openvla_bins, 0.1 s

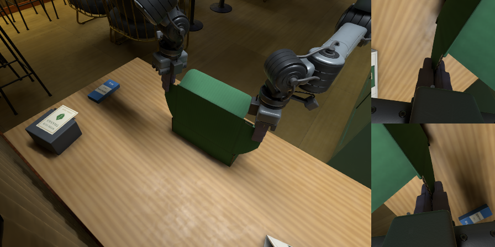R -59 -124 741, -13 65 75, -82 36 -45, 6. L 201 33 623, -4 70 71, 33 -67 67, 6. Base. Camera 678, 5 -64 -77

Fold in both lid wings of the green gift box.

134 127 132 110 148 147 0 130 124 134 129 96 117 1 128 128 128
